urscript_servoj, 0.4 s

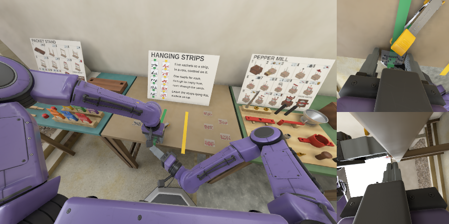R joints 76 24 50 127 -75 78 6, 340 95 762, 59 81 0, 0 0 -100, 2. L joints 130 25 46 122 -49 -63 82, 391 91 772, 0 0 -100, -16 -99 0, 62. Torso joints 594. Base. Camera 127 5 1306, 64 4 -76, 7 -100 0
servoj([1.3309, 0.4199, 0.8660, 2.2127, -1.3177, 1.3667, 0.1075]) # right
rq_move(251) # right
servoj([2.2727, 0.4373, 0.8017, 2.1211, -0.8564, -1.1045, 1.4310]) # left
rq_move(87) # left
set_torso([0.594])
set_base([0.000, 0.000, 0.0000])

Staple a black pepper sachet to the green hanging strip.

servoj([1.3314, 0.4200, 0.8659, 2.2118, -1.3170, 1.3656, 0.1095]) # right
rq_move(255) # right
servoj([2.2413, 0.4523, 0.8834, 2.0170, -0.7422, -1.2638, 1.1442]) # left
set_base([0.000, 0.000, 0.0002])
